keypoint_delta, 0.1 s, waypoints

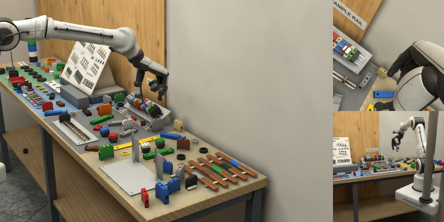R -65 586 1750, -1 100 0, 81 1 59, 45, tips 21 21 177, 22 112 178, 9 62 106, -14 57 94, -31 56 85. Base. Camera 1532, 0 34 94, 100 0 0

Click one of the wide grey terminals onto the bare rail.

R510541552501501497506499506t500500500i500500500m501500500r500500501l500500500 B500501500
